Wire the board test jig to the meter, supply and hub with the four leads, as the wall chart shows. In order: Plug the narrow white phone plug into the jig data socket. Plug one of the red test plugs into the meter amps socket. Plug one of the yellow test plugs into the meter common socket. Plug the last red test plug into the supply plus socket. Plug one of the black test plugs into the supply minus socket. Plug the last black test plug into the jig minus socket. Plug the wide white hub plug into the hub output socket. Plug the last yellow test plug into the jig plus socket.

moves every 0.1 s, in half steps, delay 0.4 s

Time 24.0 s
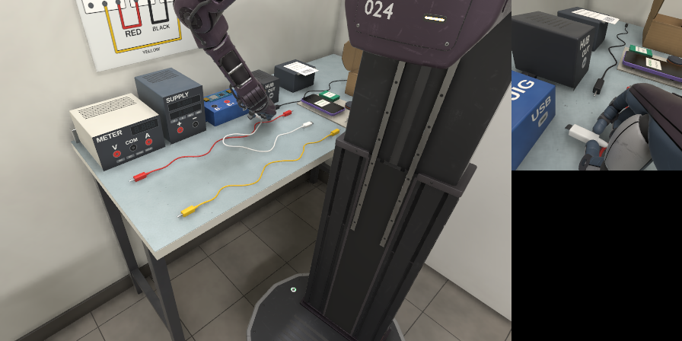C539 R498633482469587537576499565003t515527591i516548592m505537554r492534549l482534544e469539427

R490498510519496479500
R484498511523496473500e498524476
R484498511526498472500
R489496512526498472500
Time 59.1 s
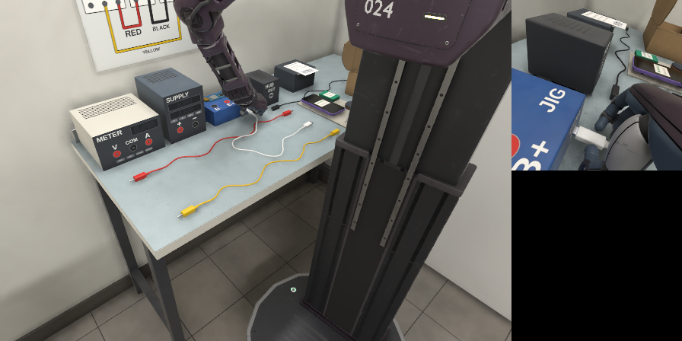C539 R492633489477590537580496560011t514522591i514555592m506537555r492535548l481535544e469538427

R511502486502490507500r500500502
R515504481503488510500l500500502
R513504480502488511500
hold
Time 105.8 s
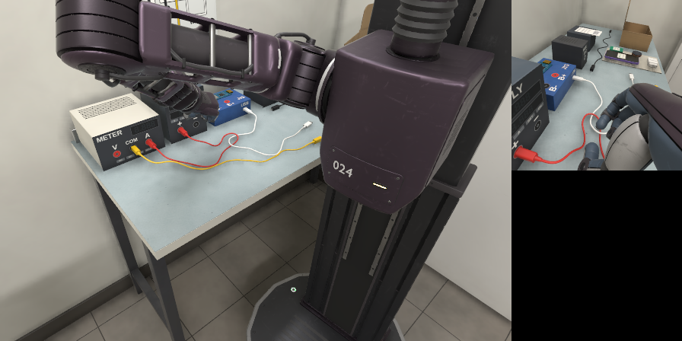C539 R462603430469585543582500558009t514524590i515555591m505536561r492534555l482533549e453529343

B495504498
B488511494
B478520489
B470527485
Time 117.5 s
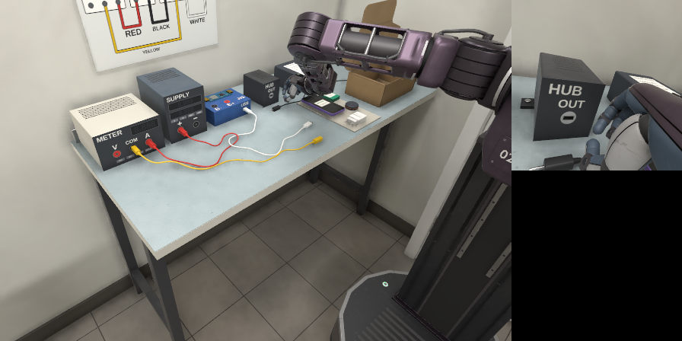C539 R521627507451584525497469595001t514528591i515548592m506536562r492534556l482533550e526556428

R506526489t499503500i501496498m500500498r500500498l500500498
R511522486t497497503i500501500m500500501r500500501l500500501
R512510484t496495505i500501501m500500501r500500501l500500501
R514488485500496500500t497494504i499503501
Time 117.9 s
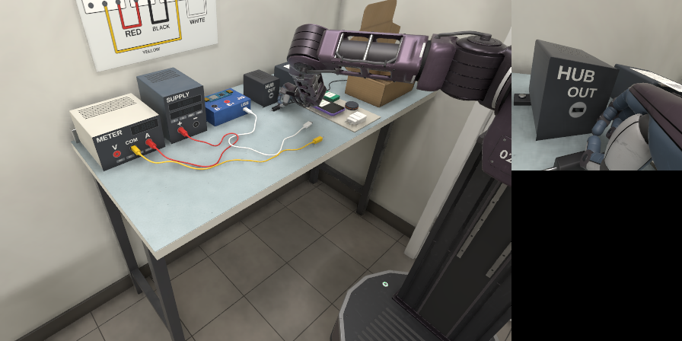C539 R517634510453582532504465594000t517532588i516546591m505536562r492534555l482533550e527561428

R514476488494482498500t495492504i499503501e504476511
R510468493488466496500t497491502i499505500e514468531
R510472497480452493500t500496500i500503500
R511478498474444491500t501497499i499504499
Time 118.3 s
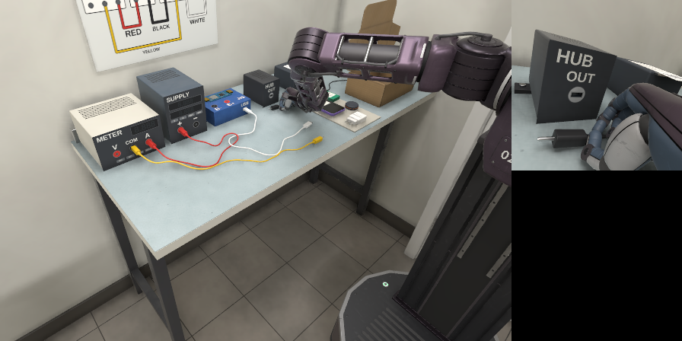C539 R519637508453582532504466594000t517536588i516546591m505536562r492534555l482533550e527563428

R510480500473438489500
R508482499472438491500t500497500i499504500
R508484499473438492500
R507484498476442492500t500498500
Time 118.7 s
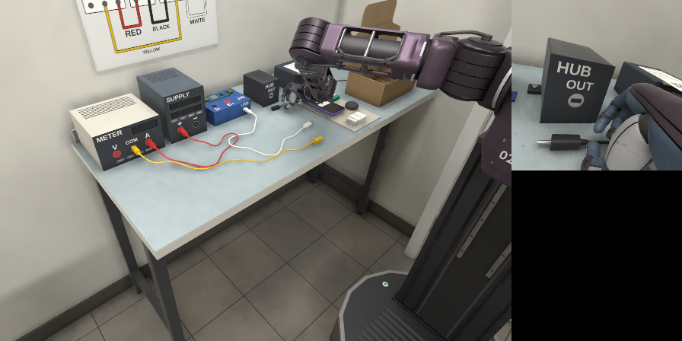C539 R521632506451585516485473595005t513526591i515551592m505536563r492534556l482533550e529558432

R507488498485462494500i500501500
R504494495492484497500
R501498496
hold
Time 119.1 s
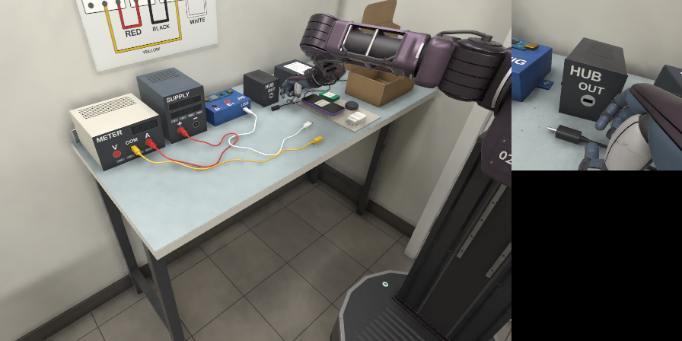C539 R522629505457588480446493584009t514524591i515555591m505536563r492534556l482533550e536558443

hold
R497496500506526502500t500502499i500498499
R497494500510552503500t501505498i501496498m500500498r500500498l500500499
R496494499515568504500t500501500i500499500m500500499r500501500l501500500e448480440
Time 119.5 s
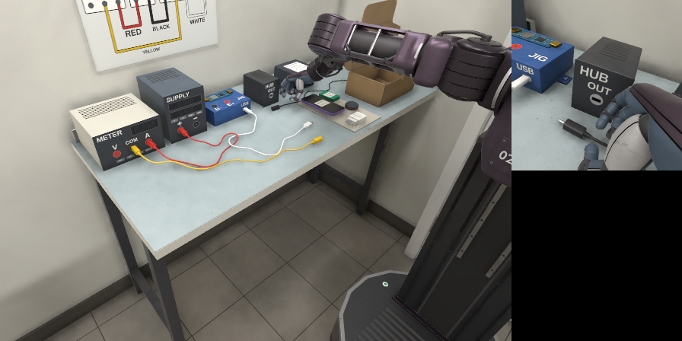C539 R524628504464587467432501574010t514523590i515556592m505536563r492534556l482533550e541559447

R496494499515568504500t500503500i500497500m500500499r500500499l500500499
R493494502515568504500t500502501i500497501m500500501r500500501l500500501
R493496502513568502500i500496501
R490502503512564504500t500502501i500496501
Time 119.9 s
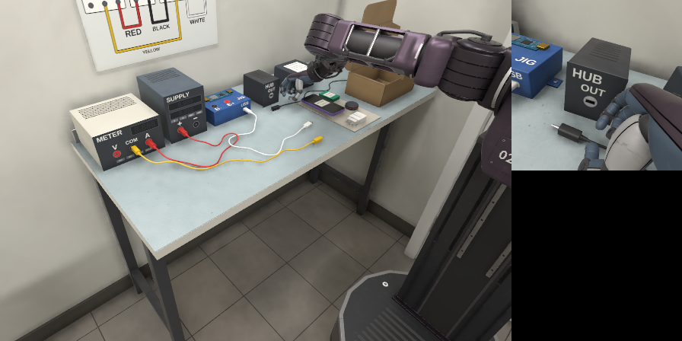C539 R523628505459588476445497583008t514525590i515554591m505536562r492534555l482533550e537558443

R489508504510554503500t500502500i500496500
R483524510506536502500t500503500
R478540513504518501500t500500499i500498499
R480546513t501503498i501496498m500500499r500500499l501500499
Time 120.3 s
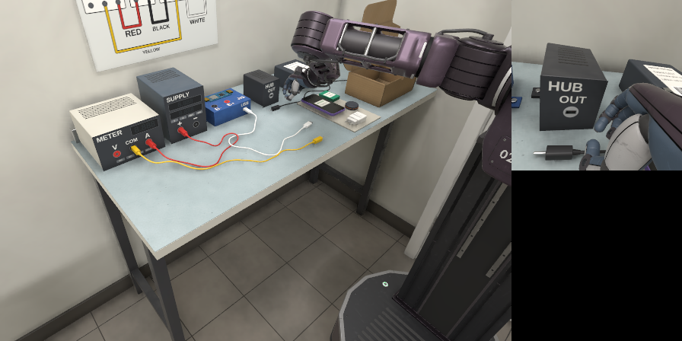C539 R522627507452587505488488599003t515528590i515551592m505536562r492534555l482533550e528555431

R490540507t500500499i500498499m500501500r499500500
R501528496t501503499i501496498m500501499r500500499
R509520484t499505499i501495497m500500497r500500497l500500498
R514518478t498504500i501494497
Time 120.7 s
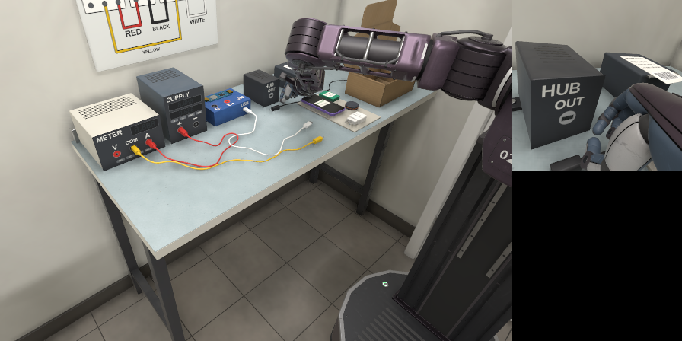C539 R518631509454586522515483597000t515530590i515548592m505536562r492534556l482533550e525558425

R515512474500498497500t494495505i499503502m500500502r500500501l500500501
R510496480498490499500t493493506m500500502r500500502
R506472492497478498500t496492503i499506501e505472514
R508464496491460498500i499505500m500500501r500500501e517466538
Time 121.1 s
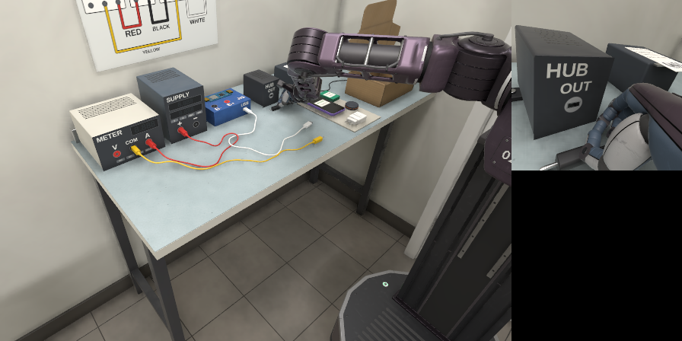C539 R518635509454585523516482597000t519535587i516545590m505537561r492534555l482533550e526562426

R511470496487442498500t501495500i499505500e530476560
R511478498485434496500t501497499
R510480497485432496500t501496500i499504500
R508478496485430496500
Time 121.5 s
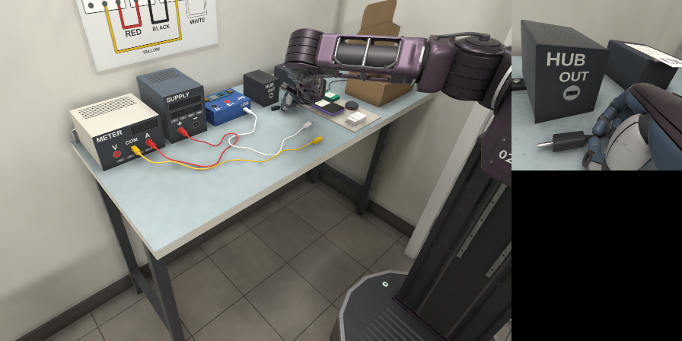C539 R520635506453586519510483598000t513530591i515548592m505536561r492534555l482533550e525561425

R508480496485436496500t500498500
R507486498491458498500i500501500
hold
R501498496499496502500
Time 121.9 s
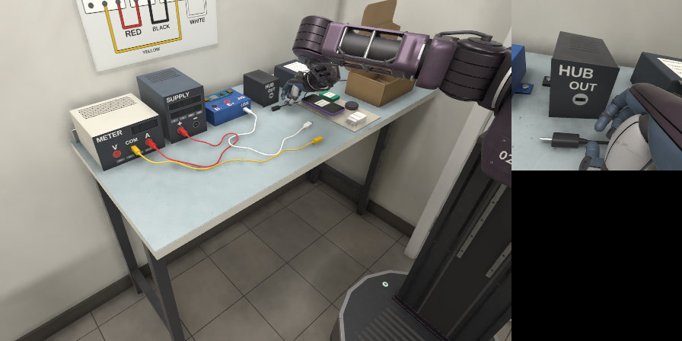C539 R522630505454588492469493595007t514525590i515553592m505536562r492534555l482533550e531558436

hold
hold
R486514499500500500500
R472530501
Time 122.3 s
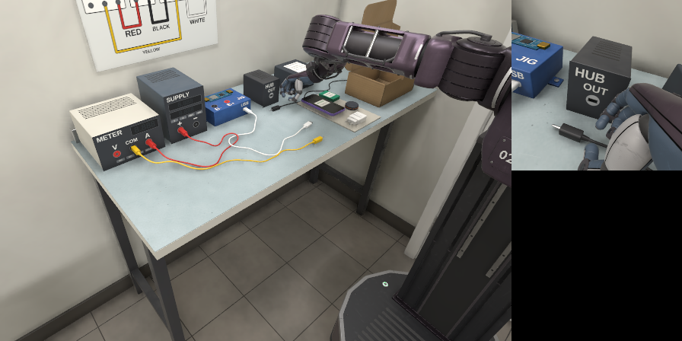C539 R523628504461588472442499581010t514523590i514556592m505536562r492534555l482533550e537559443

R466538499
R470536497
R481532495500500500500
R485528496498498499500t501505500i501495500
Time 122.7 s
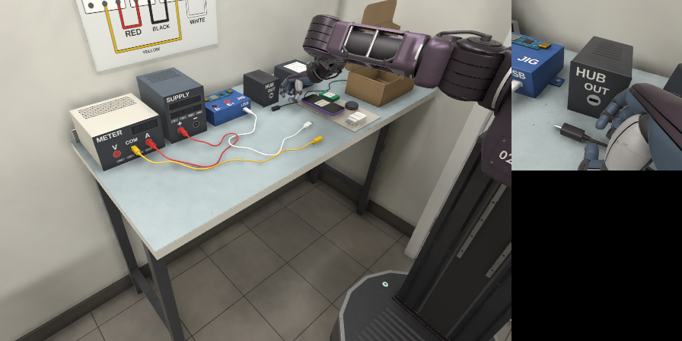C539 R522629504460587472441500581010t514523590i514556592m505536562r492534555l482533550e537559444

R490520497i500501500
Ri500501500
Rt499500500i500499500
Rt500503498i501494498m500500499r500500499l500500499
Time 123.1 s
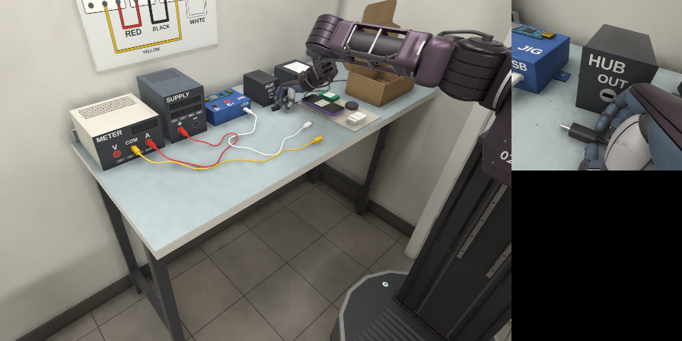C539 R517636503460587472442499581009t514523590i515553591m505536562r492534555l482533550e539560446

Rt500507497i501491496m500500497r500500497l500500498
R497500498t501511496i502490495l501500498
R498484496m500500497r500500498l501500498
R498468496i502491495m500500497r500500498l501500498
